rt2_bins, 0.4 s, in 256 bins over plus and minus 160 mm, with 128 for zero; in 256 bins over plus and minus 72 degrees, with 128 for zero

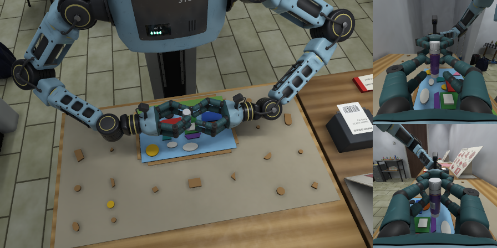R 318 -1 150, 0 100 -1, 100 0 1, 16, tips 19 -16 131, 19 17 130, -19 17 131, -19 -16 130. L 319 37 131, -1 -100 2, -100 1 -1, 33, tips 19 25 131, 19 -25 131, -19 -25 131, -19 25 131. Base. Camera 723 -53 805, -50 7 -86, 17 99 -2

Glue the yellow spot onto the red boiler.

0 128 128 128 128 128 128 252 128 128 128 128 128 128 128 128 128 128 128 128 128 113 128 128 128 128 182 128 126 128 128 130 128 128 130 128 128 126 128 128 128 128
